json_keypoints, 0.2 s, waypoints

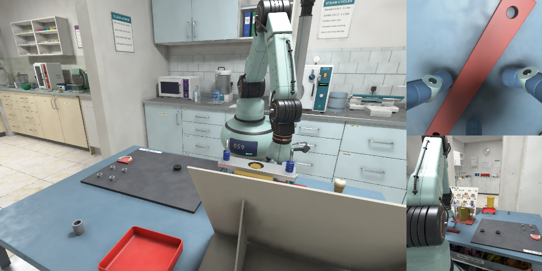R 382 195 877, -5 0 -100, 100 -1 -5, 59, tips 0 -34 147, 34 19 147, -34 19 147. Base. Camera 1071 222 1262, -86 -39 -32, -41 91 0
{"arm": {"points": [387.9, 195.0, 996.4, 342.2, 195.1, 878.6, 421.0, 194.5, 874.5], "thumb": [0.0, -33.8, 146.7], "index": [34.3, 19.1, 146.8], "middle": [-34.2, 19.2, 146.8]}, "base": [0.0, 0.0, 0.000]}

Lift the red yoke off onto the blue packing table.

{"arm": {"points": [396.1, 191.7, 1031.9, 361.6, 195.9, 913.5, 419.2, 189.0, 910.7], "thumb": [0.0, -25.9, 146.8], "index": [23.8, 13.4, 146.8], "middle": [-23.7, 13.5, 146.8]}, "base": [0.1, 0.0, 0.000]}
